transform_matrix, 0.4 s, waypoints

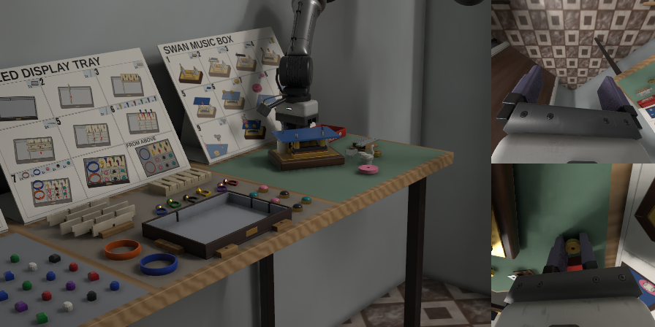R 292 -668 14, 0 0 -100, -59 -81 0, 23. L 497 -47 232, 0 0 -100, 0 -100 0, 94. Base. Camera 1998 -544 479, -95 -14 -29, -14 99 -3
right matrix: 0.805 -0.593 0.001 0.292 -0.593 -0.805 0.001 -0.668 0.000 -0.001 -1.000 0.014; gripper: 0.023
left matrix: 1.000 0.000 0.000 0.497 0.000 -1.000 0.000 -0.047 0.000 0.000 -1.000 0.232; gripper: 0.094
base: 0.000 0.000 0.000

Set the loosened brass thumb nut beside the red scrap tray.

right matrix: 0.805 -0.593 0.002 0.292 -0.593 -0.805 0.000 -0.667 0.001 -0.001 -1.000 0.013; gripper: 0.035
left matrix: 1.000 0.000 0.000 0.497 0.000 -1.000 0.000 -0.048 0.000 0.000 -1.000 0.232
